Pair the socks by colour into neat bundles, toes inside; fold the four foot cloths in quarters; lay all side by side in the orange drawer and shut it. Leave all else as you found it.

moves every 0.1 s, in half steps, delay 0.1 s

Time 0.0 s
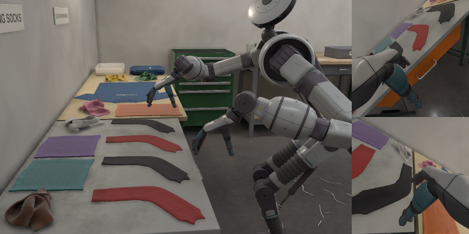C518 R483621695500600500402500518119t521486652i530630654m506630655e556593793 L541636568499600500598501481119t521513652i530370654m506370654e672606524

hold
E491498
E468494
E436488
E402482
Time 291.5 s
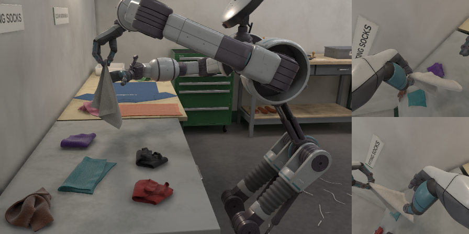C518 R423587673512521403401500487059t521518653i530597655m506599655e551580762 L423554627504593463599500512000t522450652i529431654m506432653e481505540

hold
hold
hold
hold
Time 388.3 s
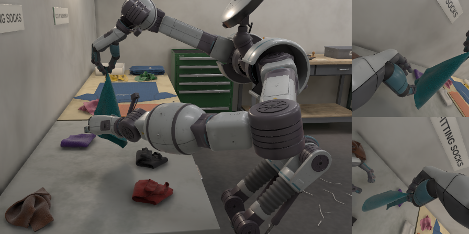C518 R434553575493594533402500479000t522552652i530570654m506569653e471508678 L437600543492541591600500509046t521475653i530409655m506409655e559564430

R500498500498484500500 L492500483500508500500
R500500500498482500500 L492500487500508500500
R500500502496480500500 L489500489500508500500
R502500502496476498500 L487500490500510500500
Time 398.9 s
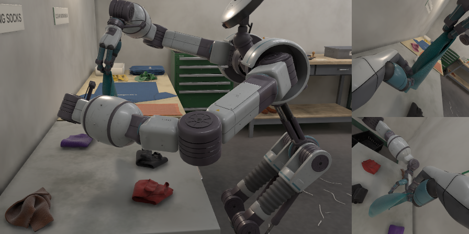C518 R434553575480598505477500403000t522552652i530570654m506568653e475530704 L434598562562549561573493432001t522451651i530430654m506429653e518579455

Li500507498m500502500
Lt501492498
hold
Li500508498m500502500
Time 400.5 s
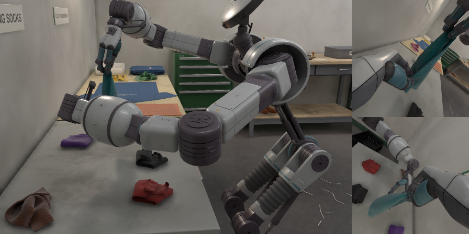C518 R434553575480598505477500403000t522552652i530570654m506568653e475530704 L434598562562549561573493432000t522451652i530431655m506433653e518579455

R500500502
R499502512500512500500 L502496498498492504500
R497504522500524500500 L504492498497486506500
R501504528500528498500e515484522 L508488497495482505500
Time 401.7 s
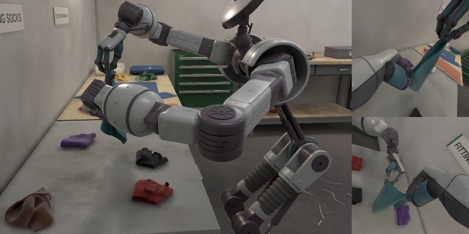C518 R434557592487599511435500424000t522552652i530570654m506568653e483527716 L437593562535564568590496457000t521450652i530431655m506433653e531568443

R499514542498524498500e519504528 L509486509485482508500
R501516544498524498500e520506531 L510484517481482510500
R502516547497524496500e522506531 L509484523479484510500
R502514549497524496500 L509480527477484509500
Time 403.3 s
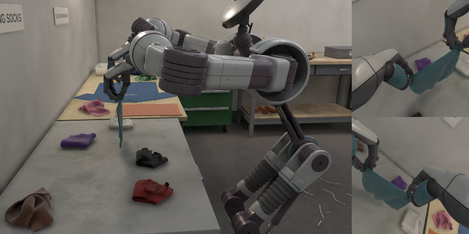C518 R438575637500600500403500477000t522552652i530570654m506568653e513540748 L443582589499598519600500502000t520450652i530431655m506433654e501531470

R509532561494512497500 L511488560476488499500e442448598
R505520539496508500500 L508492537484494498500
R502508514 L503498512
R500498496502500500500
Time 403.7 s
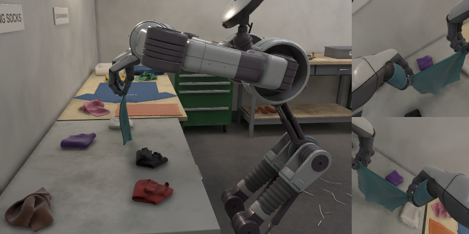C518 R439580648500600496401500484000t522552652i530570654m506568653e521543754 L445580599500600505600500509000t520450652i530431655m506433654e493524483

hold
L500500496500500500500
hold
hold
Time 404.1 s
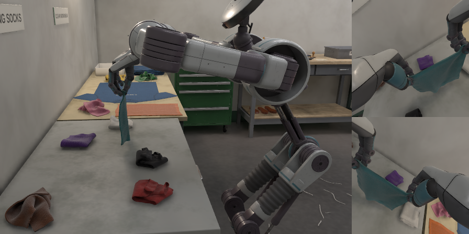C518 R439580646500600497401500484000t522552652i530570654m506568653e521543753 L445580597500600505600500509000t520450652i530431655m506433654e493524483

L500500500
hold
hold
hold
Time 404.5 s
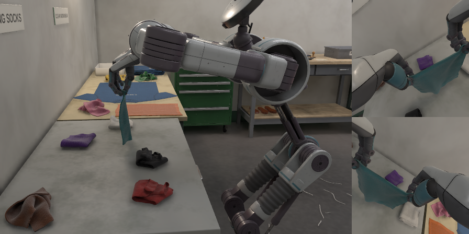C518 R439580647500600497401500484000t522552652i530570654m506568653e521543754 L445580598500600505600500509000t520450652i530431655m506433654e493524483

R500500502
hold
hold
hold
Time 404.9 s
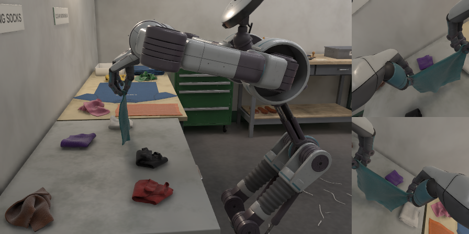C518 R439580647500600497401500484000t522552652i530570654m506568653e521543754 L445580598500600505600500509000t520450652i530431655m506433654e493524483

hold
hold
hold
hold
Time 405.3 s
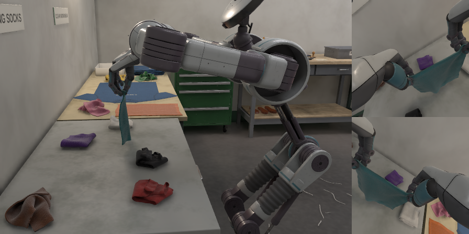C518 R439580647500600497401500484000t522552652i530570654m506568653e521543754 L445580598500600505600500509000t520450652i530431655m506433654e493524483

hold
hold
hold
hold
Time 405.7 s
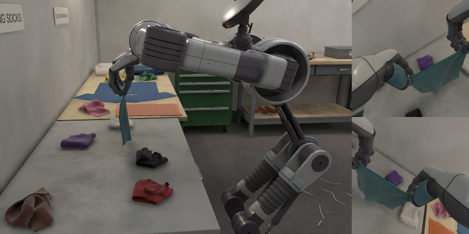C518 R439580647500600497401500484000t522552652i530570654m506568653e521543754 L445580598500600505600500509000t520450652i530431655m506433654e493524483

hold
hold
hold
hold
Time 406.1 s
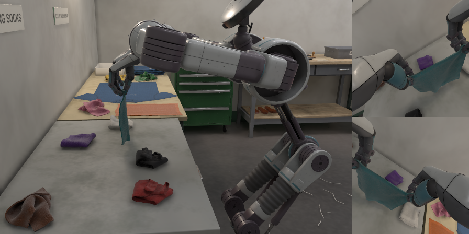C518 R439580647500600497401500484000t522552652i530570654m506568653e521543754 L445580598500600505600500509000t520450652i530431655m506433654e493524483

hold
hold
hold
hold
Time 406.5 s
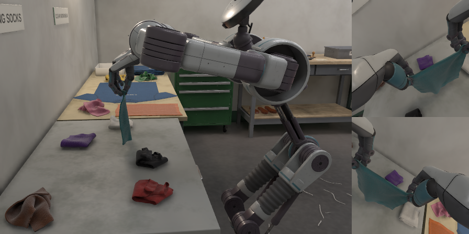C518 R439580647500600497401500484000t522552652i530570654m506568653e521543754 L445580598500600505600500509000t520450652i530431655m506433654e493524483

hold
hold
hold
hold
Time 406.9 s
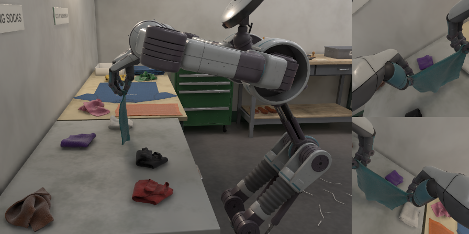C518 R439580647500600497401500484000t522552652i530570654m506568653e521543754 L445580598500600505600500509000t520450652i530431655m506433654e493524483

hold
hold
hold
hold
hold
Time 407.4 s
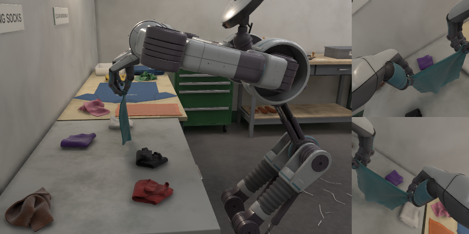C518 R439580647500600497401500484000t522552652i530570654m506568653e521543754 L445580598500600505600500509000t520450652i530431655m506433654e493524483

hold
hold
hold
hold
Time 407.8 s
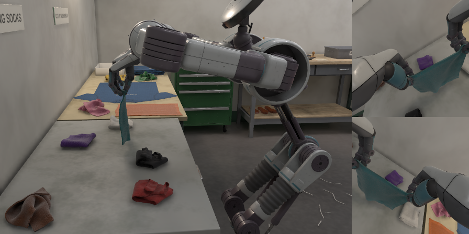C518 R439580647500600497401500484000t522552652i530570654m506568653e521543754 L445580598500600505600500509000t520450652i530431655m506433654e493524483

hold
hold
hold
hold
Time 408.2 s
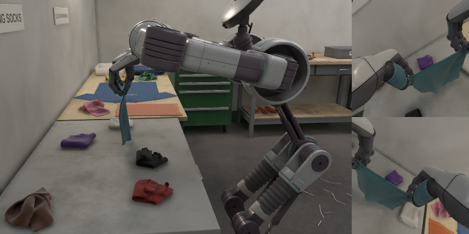C518 R439580647500600497401500484000t522552652i530570654m506568653e521543754 L445580598500600505600500509000t520450652i530431655m506433654e493524483

R514516504 L514518502
R525534507 L526534503
R523540507 L524538503
R510534503 L510534501
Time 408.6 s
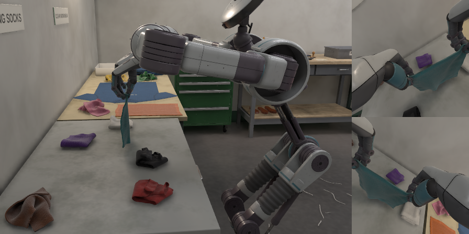C518 R443585648500600497401500484000t522552652i530570654m506568653e524545755 L449585598500600505600500509000t520450652i530431655m506433654e492527483

R492532501 L492534497
R474530497 L474530495e498510498
R462528495 L463528493
R456526497 L457526493
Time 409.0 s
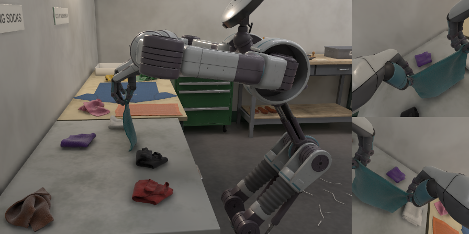C518 R439592647501600497401500484000t522552652i530570654m506568653e522546754 L445592598500600505600500508000t520450652i530431655m506433654e491530483

R458526495 L457526493
R460522495e477502487 L458520495
R460520497e479498487 L461520493
R460518497 L461520493
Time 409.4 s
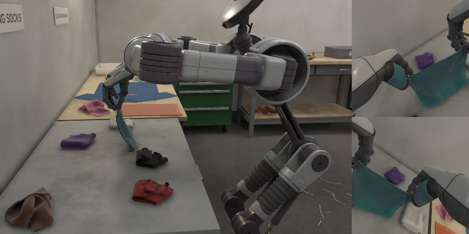C518 R430597646501600497401501484000t522552652i530570654m506568653e517547751 L436597597500600505600499509000t520450652i530431655m506433654e490534484

R458518495 L461518493e498508502
R458522495 L461522493e498508502
R460522495 L460522495
R462526497 L462526495
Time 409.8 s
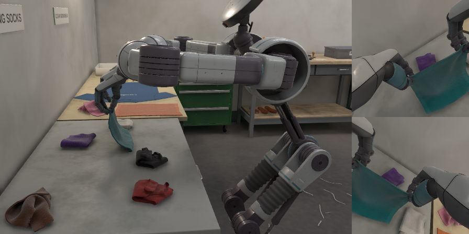C518 R422601645501600497401500484000t522552652i530570654m506568653e512548748 L428601596500600505600499509000t520450652i530431655m506433654e489536485

R464526498 L462526495
R464526498 L463526493
R464528498 L465526494
R464530496 L466528494e495510505
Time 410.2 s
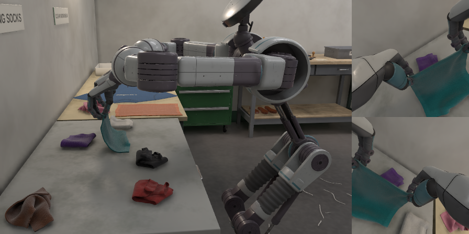C518 R414607644501600497401500484000t522552652i530570654m506568653e507550745 L420607595500600505600499508000t520450652i530431655m506433654e488541486

R466530496 L466530494
R470530498 L468528494
R480516500 L478514497
R492506499
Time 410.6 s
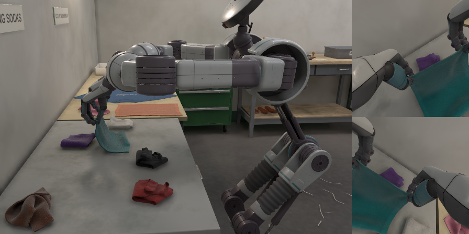C518 R408613643501600497401501484000t522552652i530570654m506568653e504553742 L414612594500600505600499509000t520450652i530431655m506433654e487543488

hold
hold
L500500498
hold
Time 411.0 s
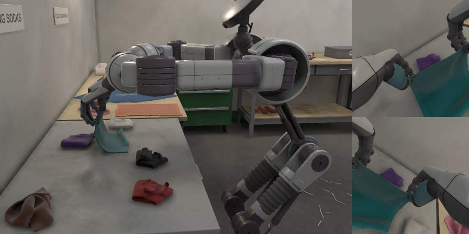C518 R408612643500600497401500484000t522552652i530570654m506568653e504553742 L414612594500600505600500509000t520450652i530431655m506433654e487543488

hold
R500500502
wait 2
R504514498501504508500 L504514497499496508500
R508528497502506516500e509510507 L509528495498494518500
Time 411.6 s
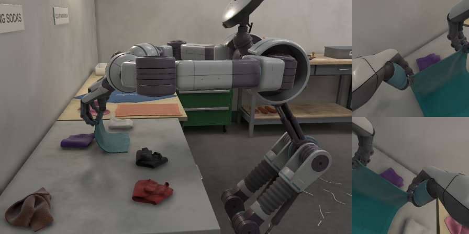C518 R408613643500600497401499484000t522552652i530570654m506568653e504554743 L414612594499600505600500509000t520450652i530431655m506433654e487544487

R514534498504506521500e513514510 L515534496498496520500
R516528500501504522500e519520512 L516528498497496522500
R522526501499502522500e526522519 L522526501497498522500
R530526504497500522500e532522522 L530526502497500522500
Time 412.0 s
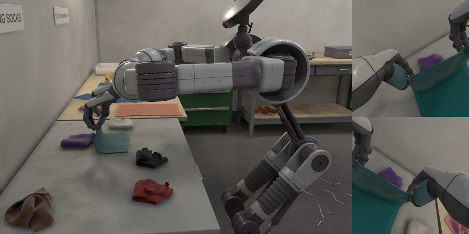C518 R411619643485599498402485488000t522552652i530570654m506568653e508557745 L417619593484599503598516512000t520450652i530431655m506433654e487549486

R535524506497500522500e537524525 L534522502497500522500
R539522507497500524500e538520523 L538520505497500522500
R539522507497500522500 L542524505495500522500
R539522507497500522500 L542524505496500520500e497526506
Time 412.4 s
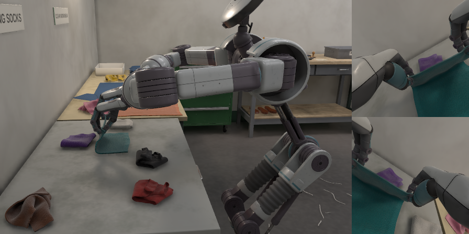C518 R418624644469595496406468488000t522552652i530570654m506568653e515562750 L424624594468595502594532512000t520450652i530431655m506432654e488554486

R537524507497500522500 L538522505498500520500e497522508
R537524507498500520500 L536524502498500520500e497526510
R536524504498500520500 L536524502496500520500e494528513
R536524504498500520500 L536522504496500518500e494530515
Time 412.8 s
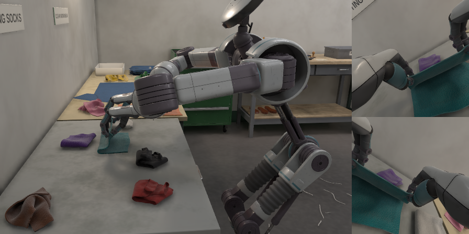C518 R425628645455589494412455489000t522552652i530570654m506568653e522566753 L431628595454589500588546511000t520449652i530431655m506432654e487560488

R535524506498500518500 L534522504498500518500e496532518
R535524506498500518500 L534524504498500518500e496530518
R535526506498500518500 L534524504498500518500e493528521
R534526504498500518500 L536526504498500518500
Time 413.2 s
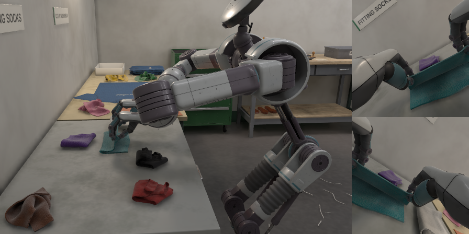C518 R432633645443582493419443490000t522552652i530570654m506568653e527570755 L438633596442582499581557510000t520449652i530431655m506432654e486566492

R534524506498500518500 L536524504498500516500
R532524504498500516500 L532524502498498514500
R522516503 L518514502499498510500
hold
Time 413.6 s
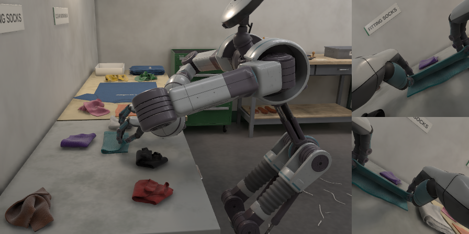C518 R439637646434575492426434491000t522552652i530570654m506568653e530574756 L445637597434575498574566510000t520449652i530430655m506432654e485573496

hold
hold
hold
R500502502t500505498i500494498m500501500 L502502500t502493498i500508497m500502499e496490502
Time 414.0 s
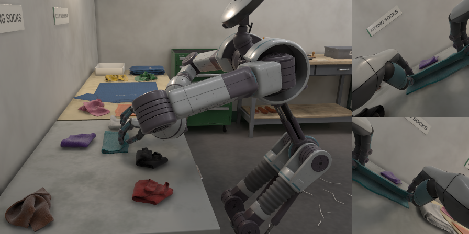C518 R439637646434575492426433491000t522552652i530570654m506568653e530574756 L445637597433574497574567510000t520449652i530430655m506432654e485573496

R502502502t500497500i500499499m500503501 Lt501502500i500501499m500498500e498494502
R502502502t500493501i500502500m500504501 L502502500t501505501i500500499
Rt500489502i500506501m500506502 Lt501509501i500496499m500494500
R502502500t500490502i500506501 Lt501510501i500494500m500493500
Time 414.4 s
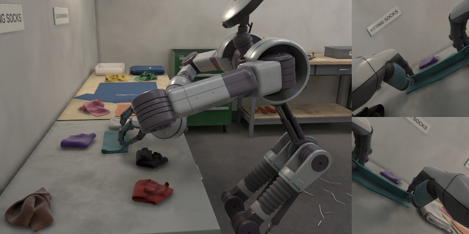C518 R439638646434575492426433491007t522545653i530572654m506572654e530574756 L446638597433574497574567510004t521454653i530430654m506429654e485573496

Rt500495501i500504501 Lt500507500m500495500
Ri500501500m500501500 L502500500t500502500
hold
Lt500501500i500498500m500498500
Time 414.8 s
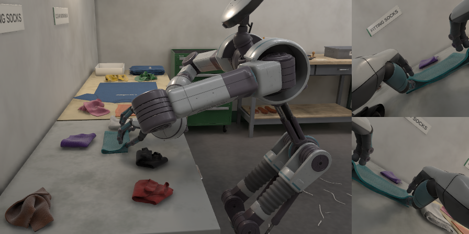C518 R440638646434575492426433491015t522540654i530576655m506575655e530574756 L446638597433574497574567510016t521460653i530424655m506424654e485573496

Rt500498500i500502500m500503500 Lt500502500
Rt500500499i500501500m500501500 L500500500500500498500
R500498500500500496500t500496500i500504500m500504500 L500500500500500496500t500504500i500497500m500496500
R500498500501500494500t500499500i500501500m500501500 L500498500501500494500t500502500i500498500m500498500
R500498500501500494500t500496500i500504500m500504500 L500498500501500494500t500504500i500495500m500495500
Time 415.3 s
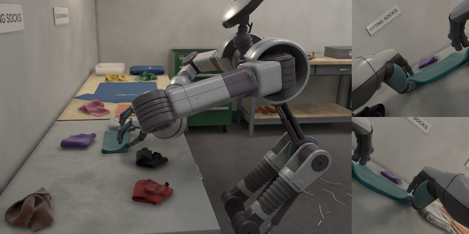C518 R440638646436576492425435491021t522538653i530579655m506579655e530574756 L446638597435576497575565510023t521464653i530421655m506420654e485573496

R502498500501500494500t500499500i500501500m500501500 L500498500501500492500t500502500i500498500m500498500
R504498500501500492500t500496500i500504500m500504500 L502498500501500492500t500504500i500496500m500496500
R506498499501500490500t500499500i500501500m500501500 L508498501501500492500t500502500i500499500m500499500
R514496500501500490500t500496500i500504500m500504500 L516496502501502490500t500503500i500497500m500498500e500492496
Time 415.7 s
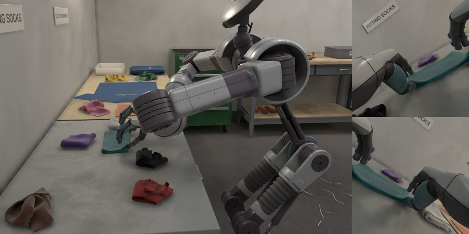C518 R440638647440580493421440490027t521535653i530582655m506582655e530572756 L447638597439579498579561510030t521467653i530417655m505417654e486572494

R524496503501500488500t500499500i500501500m500501500 L524496503501500488500e498490496
R532496504502500486500t500496500i500503500m500503500 L530496504502500486500m500498500
R532496504502500484500t500499500i500501500m500501500 L532496504502500484500t500502500i500499500
R530496506502500484500t500497500i500503500m500503500 L530496504502500484500i500499500m500498500
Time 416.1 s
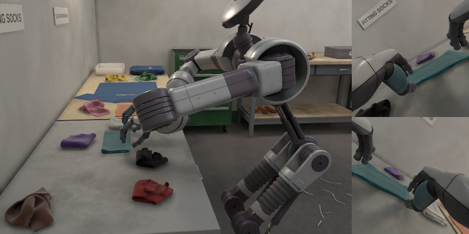C518 R447637647448585494415448490032t521532653i530584655m506584655e533569758 L453637598448585499585552511033t521469653i530415655m505415654e486571493

R524494503502500482500t500499500i500501500m500501500 L524494503502500482500t500502500i500498500
R516488502502500480500t500497500i500502500m500503500 L518488502502500480500m500498500e503488490
R510476501503500478500t500499500m500501500 L510480501503500478500t501502500i500498500e502474486
R506460501503500474500t500497500i500503500m500503500 L504464500503500474500t501503500i500498500m500497500e504466482
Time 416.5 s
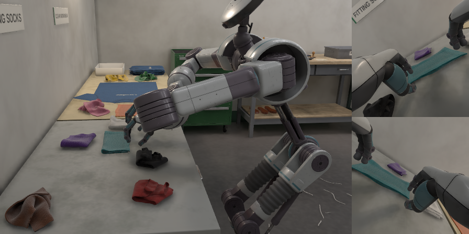C518 R451635648461592495409460489036t521530653i530586655m506587655e535566760 L458635598460592501591539511037t521471653i530413655m505413654e487569491

R502448500503500472500t500499500i500501500m500501500 L502450500503500472500t500502500m500498500e505458478
R500442500503500472500t500496500i500503500m500503500 L500440500503500472500t500503500i500498500m500497500
R500444500503500474500t500499500i500501500m500501500e486468496 L500442500503500474500
R498456498502498480500t500496500i500503500m500503500 L498450498502500480500i500498500
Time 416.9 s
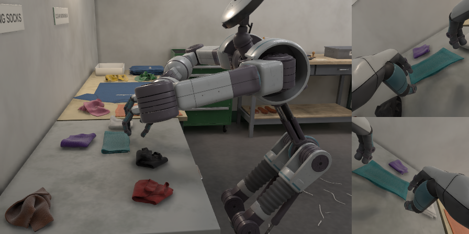C518 R453623648479598497403479488041t521527653i530589655m506589655e533559760 L459624598479598503597520512043t521474653i530411655m505410654e488560486

R496468498502496484500t500499500i500501500m500501500 L495458491502500484500
R493476495502492486500t500496500i500503500m500503500 L492464481502500486500
R489476493501488488500t501499500i500501500m500501500 L489464471499500488500t500501500
R485476488503484488500t501496500i500504500m500504500 L487468458499500490500e525472459
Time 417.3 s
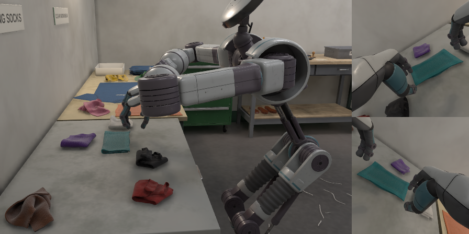C518 R452617647490599498402490482047t521525653i530591655m505592655e531556759 L458615595490599503599510512044t521474653i530410655m505410654e491555481

R483478488503480490500t500499500i499501500m500501500 L484468452499500490500e530470451
R482482486501476492500t500496500i499504500m500503500 L481470441499500490500e537472448
R478486483501474492500t500499500i500501500m500500499 L480472433499500492500e543476443
R474486481503470492500t500496500i500503500m500504500 L477474425499500494500e549478442
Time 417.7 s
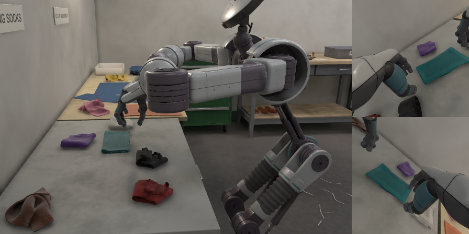C518 R448613644497600499406497465052t521522653i530594655m505594655e527555757 L454609583497600502599503512045t521475653i530410655m505410654e498549470

R472488479503466494500t500499500i500501500m500501500 L474478418497500494500e554482436
R470492478500464498500t500496500i500504500m500504500 L470478412e560486437
R470496478500466498500i500503500 L474482414496498498500e555488446
R481498488500478498500 L484490446
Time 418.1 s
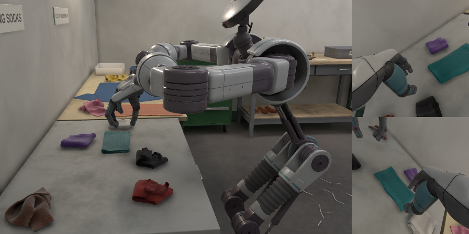C518 R442611639500600500418500442059t521519653i530598655m505597654e521553754 L449604564500600500599500512045t521475653i530410655m505410654e511546457

L494498481
hold
hold
R500500500
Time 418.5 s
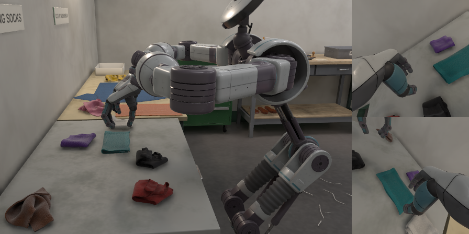C518 R441611639500600500420500440060t521518653i530598655m505598654e521554754 L448604562500600500599500513045t521475653i530410655m505410654e512546455

hold
hold
R500500498
hold
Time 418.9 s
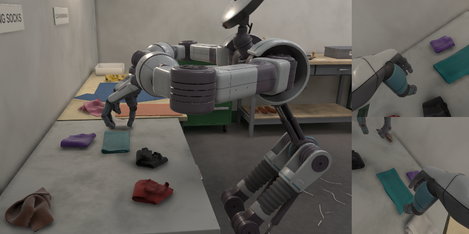C518 R441611639500600500420500440060t521518653i530598655m505598654e520554754 L448604562500600500599500513045t521475653i530410655m505410654e512546455

hold
hold
R495506477500484500500t500499500i500501500m500501500e481494490 L489500478
R491512455500470500500 L477500457
R489514442500464500500t500498500m500502500 L470502444
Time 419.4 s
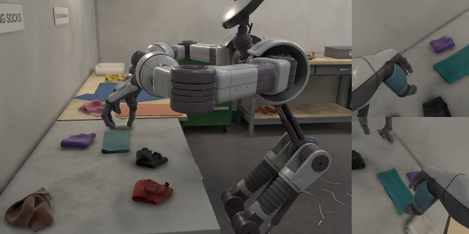C518 R440612636500600500425500434061t521517653i530599655m505599654e516553751 L447604559500600499599500513045t521475653i530410655m505410654e515546453

R489516444500466500500i500501500 L471502442
R490516448498466500500i500502500 L475500443e538500470
R492516453498468500500t500499500 L477500441e540496471
R493516455500470500500t500499500m500501500 L475500439e537498474
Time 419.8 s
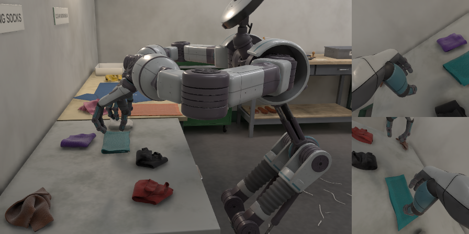C518 R438615624500600500445500417064t521516653i530600655m505600654e506555744 L441604547500600500599500513045t521475653i530410655m505410654e523546447

R493516455500470500500t500498500i500501500 L475500437e540500473
R493518457498470500500i500501500m500502500 L476500433
R493518459498472500500i500501500 L476500431
R496520463500476500500i500501500 L476502431
